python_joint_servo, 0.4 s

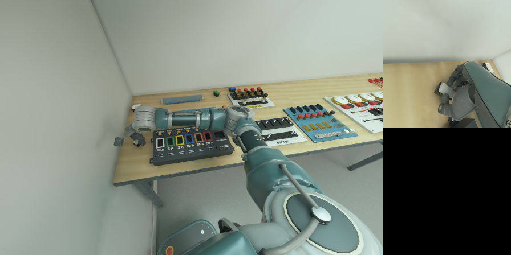R joints 68 29 -77 105 47 -68 44, 542 51 19, 0 0 -100, 85 53 0, 9, tips 18 30 106, 18 64 108, 6 43 74, -10 40 66, -22 39 60. Torso joints 597. Base. Camera 125 -35 515, 60 -27 -75, -41 -91 0
arm.servo_j([1.182, 0.510, -1.346, 1.833, 0.813, -1.193, 0.767])
arm.gripper.move(0.009)
arm.move_thumb(0.018, 0.030, 0.106)
arm.move_index(0.018, 0.064, 0.108)
arm.move_middle(0.006, 0.043, 0.074)
arm.move_ring(-0.010, 0.040, 0.066)
arm.move_little(-0.022, 0.039, 0.060)
torso.move(0.597)
base.move(0.000, 0.000, 0.000)

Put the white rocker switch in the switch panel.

arm.gripper.move(0.005)
arm.move_thumb(0.017, 0.032, 0.105)
arm.move_index(0.018, 0.059, 0.108)
arm.move_middle(0.006, 0.043, 0.075)
arm.move_little(-0.021, 0.039, 0.060)
